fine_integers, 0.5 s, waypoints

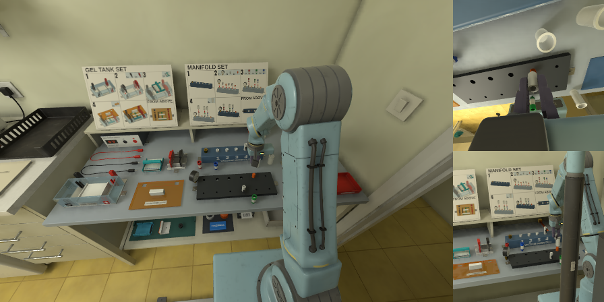R 505 23 94, -1 0 -100, 1 -100 0, 14. Base. Head -4 44. Camera 22 179 636, 72 -5 -70, -7 -100 0
50498,2340,9425,31369,79,-80,1378,0,0,0,-732,7707

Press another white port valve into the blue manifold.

60836,8095,12304,31388,91,-30,0,2,14,0,-734,7707
